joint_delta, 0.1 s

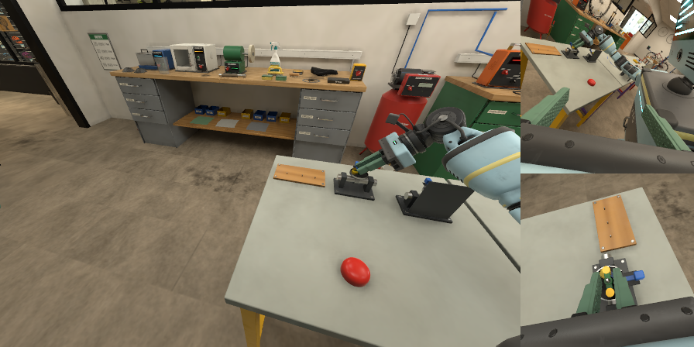R joints 90 56 -39 69 -77 85 -59, 618 -406 91, 29 62 -73, 90 -43 0, 19. L joints 68 40 19 128 -53 92 12, 341 233 314, 5 -97 -24, -91 -14 38, 110. Torso joints 367. Base. Camera 213 -16 432, 78 -14 -61, -18 -98 0

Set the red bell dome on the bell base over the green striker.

R510501501502501510506501 L500500500500500500500500 B500500500
